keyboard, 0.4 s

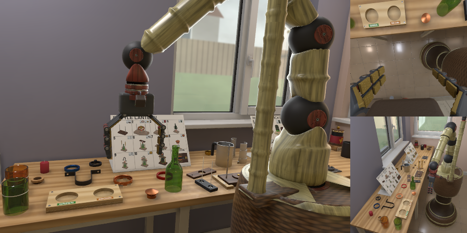R -103 229 678, 0 100 0, 95 0 31, 131. Base. Camera 486, 1 16 99, 100 -6 0

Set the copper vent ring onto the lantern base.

> a28 f14 w103 e3 x26
